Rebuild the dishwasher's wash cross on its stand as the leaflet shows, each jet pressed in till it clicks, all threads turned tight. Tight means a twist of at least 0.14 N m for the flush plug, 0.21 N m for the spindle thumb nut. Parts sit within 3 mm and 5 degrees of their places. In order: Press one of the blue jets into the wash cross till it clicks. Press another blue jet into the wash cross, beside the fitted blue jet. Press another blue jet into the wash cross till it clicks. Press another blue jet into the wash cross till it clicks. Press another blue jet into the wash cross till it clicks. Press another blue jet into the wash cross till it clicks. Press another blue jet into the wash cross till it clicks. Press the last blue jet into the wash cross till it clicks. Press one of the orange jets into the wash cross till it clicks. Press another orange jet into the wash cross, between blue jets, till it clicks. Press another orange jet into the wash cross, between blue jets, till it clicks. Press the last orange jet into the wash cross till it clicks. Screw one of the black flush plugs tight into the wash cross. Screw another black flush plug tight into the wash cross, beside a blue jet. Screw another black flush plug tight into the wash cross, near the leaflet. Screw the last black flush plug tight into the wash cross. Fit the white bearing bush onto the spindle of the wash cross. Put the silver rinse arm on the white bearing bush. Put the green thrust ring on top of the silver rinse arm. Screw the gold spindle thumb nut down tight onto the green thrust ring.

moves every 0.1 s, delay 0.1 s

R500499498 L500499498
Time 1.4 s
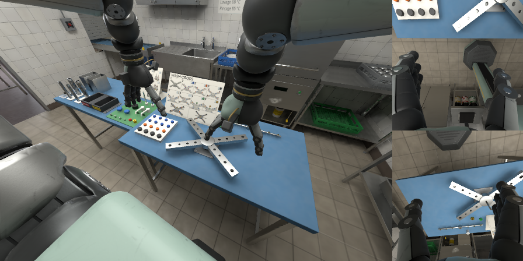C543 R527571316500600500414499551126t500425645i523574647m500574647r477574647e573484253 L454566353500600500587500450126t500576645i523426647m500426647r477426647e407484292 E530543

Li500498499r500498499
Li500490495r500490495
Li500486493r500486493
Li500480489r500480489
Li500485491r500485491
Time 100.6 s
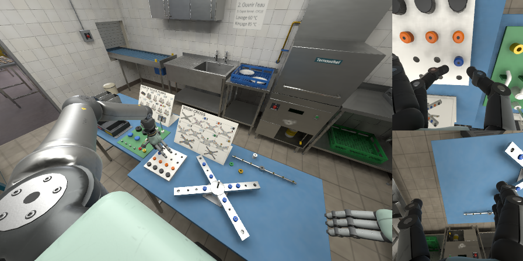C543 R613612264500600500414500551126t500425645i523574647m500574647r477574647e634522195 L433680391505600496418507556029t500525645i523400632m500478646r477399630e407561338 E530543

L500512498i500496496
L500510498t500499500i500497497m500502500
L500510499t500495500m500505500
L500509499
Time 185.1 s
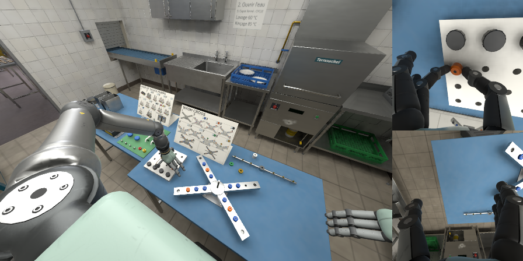C543 R613612264500600500414500551126t500425645i523574647m500574647r477574647e634522195 L460686362514599491419517556020t500516643i523423645m500479648r477423645e404565336 E530543

Lt500504500i500498499m500497499r500498499
Lt500510501i500491495m500493499r500490495
Lt500512502i500486492m500495499r500486493
Lt500513502i500486492m500498499r500483490
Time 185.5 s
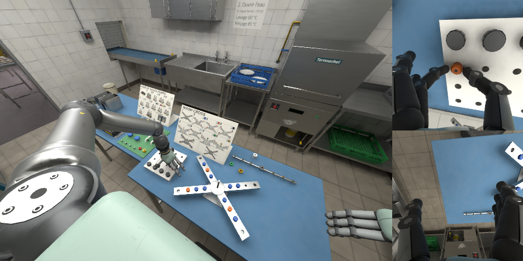C543 R613612264500600500414500551126t500425645i523574647m500574647r477574647e634522196 L460686361514599491419517556027t500520643i523418643m500475647r477417643e404565336 E530543

Lt500513503i500485490r500485490
Lt500512502i500488492m500501500r500489492
L499501499t500511502i500491493r500493494
Lt500510502
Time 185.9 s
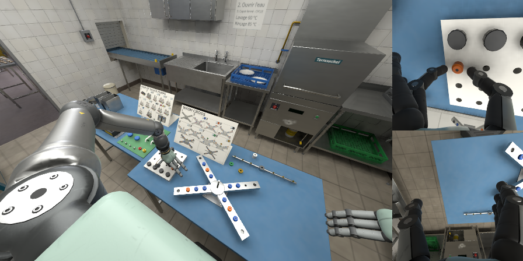C543 R613612264500600500414500551126t500425645i523574647m500574647r477574647e634522196 L460686362514599491419517556035t500527644i523402633m500474646r477401632e404564336 E530543

L498501499r500499499
Lt500509503
L498498500t500507502i500498498r500497498
L498489499501500502500t500507502r500496497
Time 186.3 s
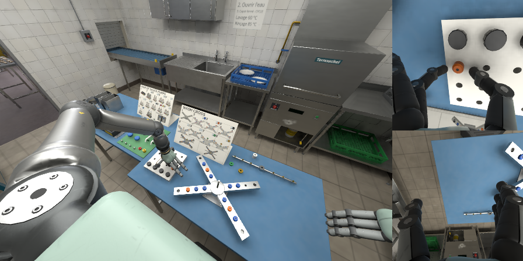C543 R613612264500600500414500551126t500425645i523574647m500574647r477574647e634522196 L461685362514599491419517556038t500530644i523401633m500475647r477400632e404564336 E530543

L499479499503500504500t500503501r500498498
L501474498504500505500t500495499i500497498
L502478497503500505500t500492499r500499499
L502487497502500503500t500492499i500496496
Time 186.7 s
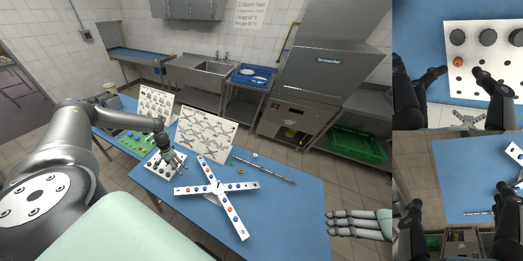C543 R613612264500600500414500551126t500425645i523574647m500574647r477574647e634522195 L460678361509599495418511556043t500535646i523402633m500475647r477399631e402561334 E530543

L501495498i500497497
hold
hold
Li500499499
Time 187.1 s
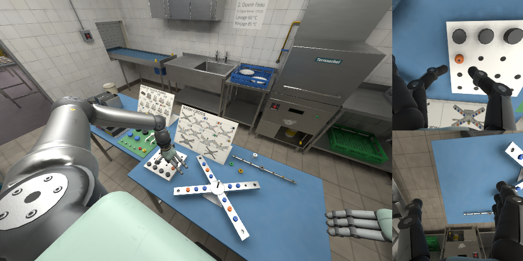C543 R613612264500600500414500551126t500425645i523574647m500574647r477574647e634522196 L461675361506600496418507556035t500528645i523398630m500475647r477399631e402560335 E530543

hold
hold
L501500498
hold
hold
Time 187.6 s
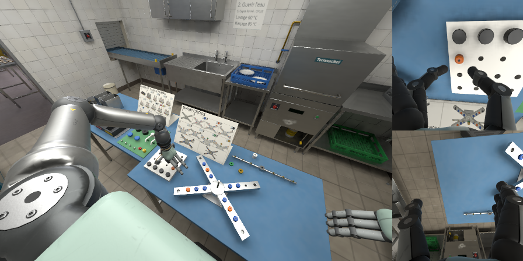C543 R613612264500600500414500551126t500425645i523574647m500574647r477574647e634522196 L461675361506600496418508556035t500527645i523398629m500475647r477399630e402560335 E530543

hold
L500506500500500501500t500498500m500501500r500499499
L500514500t500495499i500502502m500507499r500500499
L500516500t500498500i500500501m500501500r500499499
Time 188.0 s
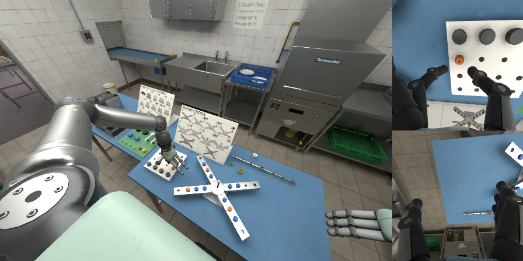C543 R613612264500600500414500551126t500425645i523574647m500574647r477574647e634522196 L461678361505600496418507556032t500526645i523398629m500476646r477400631e404562336 E530543

L500514499t500497499m500503499
L499512499t500501500m500498500r500496496
L499511498t500498500m500501500r500497497
L499510499t500496500m500503501
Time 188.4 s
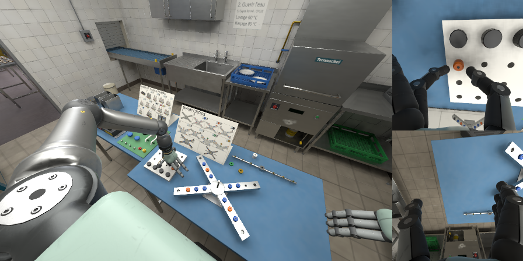C543 R613612264500600500414500551126t500425645i523574647m500574647r477574647e634522195 L461684361505600496418507556029t500524645i523399631m500478646r477400632e406564337 E530543

L500509499i500498498e508502504
L500505499t500495500m500504500
Lt500496500m500505500
Lt500496501m500505500
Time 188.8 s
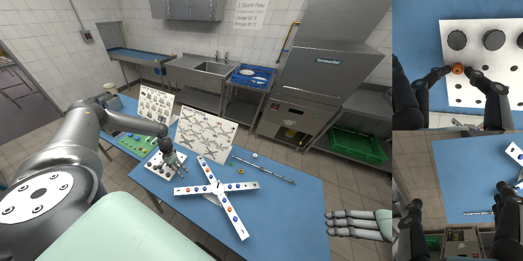C543 R613612264500600500414500551126t500425645i523574647m500574647r477574647e634523196 L461687361505600496418506556021t500520644i523400631m500481647r477401632e408565338 E530543

Lt500496500m500505500
Lt500498499i500498498m500505498
Lt500494498i500501501m500510496r500499499
L501501498t500491497i500504504m500514494r500503502
L500495498i500507505r500506504
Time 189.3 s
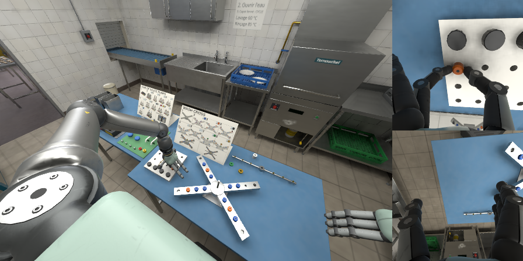C543 R613612264500600500414500551126t500425645i523574647m500574647r477574647e634523196 L461687361505600497418506556018t500519645i523400632m500484647r477401633e408565338 E530543

L500487498i500507506m500514495r500505504
L502476499t500491497i500507505r500503502
L508470498i500507504
L527472497i500506504r500501501
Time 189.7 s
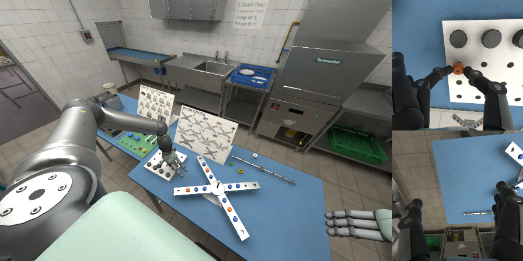C543 R613612264500600500414500551126t500425645i523574647m500574647r477574647e634522195 L462680361506600496418507556017t500519645i523409638m500484646r477410639e405562336 E530543

L546479496i500506503r500503502
L558483495i500506503e543496522
L560485495
L559485494i500505502r500501500
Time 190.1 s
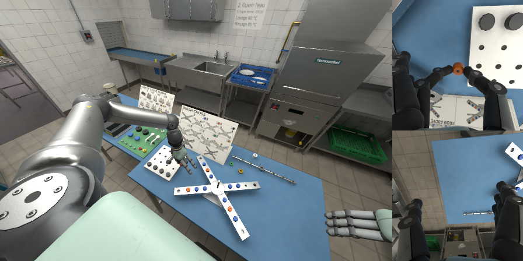C543 R613612264500600500414500551126t500425645i523574647m500574647r477574647e634522196 L479672360506600496418507556017t500519645i523416642m500484646r477412641e416560342 E530543

L558486491
L557488488i500504502r500501500
L558490486r500504502
L557492484e556501505
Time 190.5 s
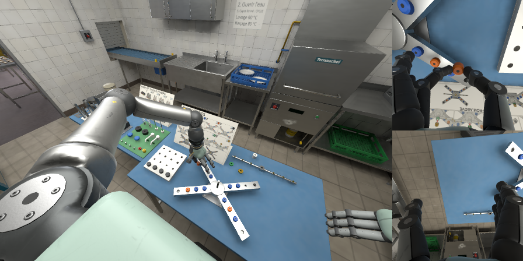C543 R613612263500600500414500551126t500425645i523574647m500574647r477574647e634522195 L505666357505600497418506556017t500519645i523421644m500485646r477414641e436560348 E530543

L557493481r500505503e555501501
L556495478e554503497
L554498474e555504494
L554498471
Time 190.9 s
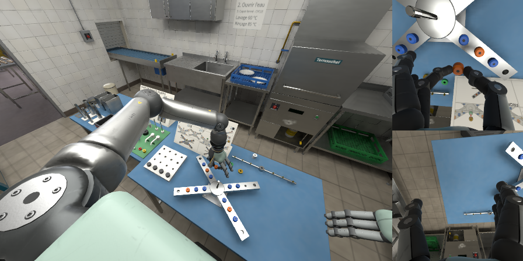C543 R613613264500600500414500551126t500425645i523574647m500574647r477574647e633523195 L530664349505600496418506556017t500519645i523423645m500485646r477419644e459562349 E530543

L551499470
L550500471
L547501472499500500500
L538500477
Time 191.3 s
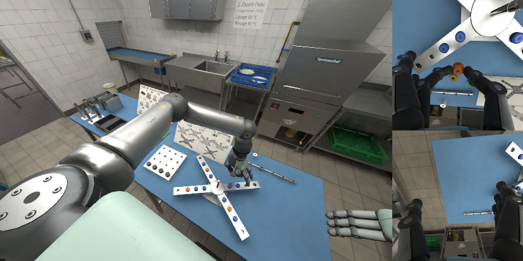C543 R612611264500600500414500551126t500425645i523574647m500574647r477574647e633522195 L554663337505600497418506556017t500519645i523423645m500485646r477420645e482563343 E530543

L527500483
L513500491
hold
hold
